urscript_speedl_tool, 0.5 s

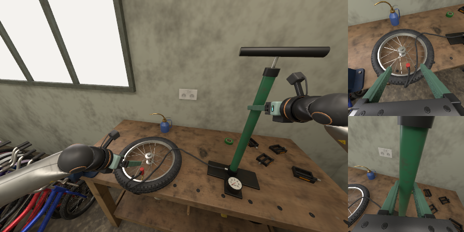R 327 192 420, 1 40 92, 100 0 -1, 34. L -188 403 344, 24 76 61, 93 0 -36, 80. Camera 612, 0 48 88, 100 0 0

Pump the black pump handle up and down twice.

speedl(in_tool([-0.002, 0.000, 0.001, 0.00, -0.01, 0.00]), a=5) # right
rq_move(63) # right
speedl(in_tool([0.000, 0.000, 0.000, 0.00, 0.00, 0.00]), a=5) # left
rq_move(0) # left
